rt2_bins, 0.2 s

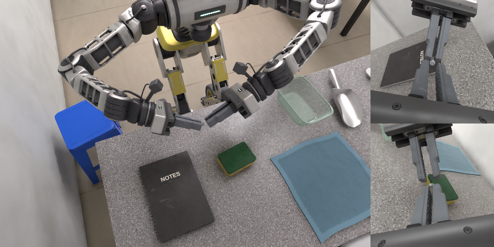R 509 -208 113, 39 86 -33, 81 -15 57, 5. L 513 -168 118, 12 -92 -39, -81 14 -57, 12. Camera 807 -338 691, -47 16 -87, 34 94 -2

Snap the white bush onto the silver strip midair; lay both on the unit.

0 128 128 129 131 130 123 255 127 130 130 128 128 128 167
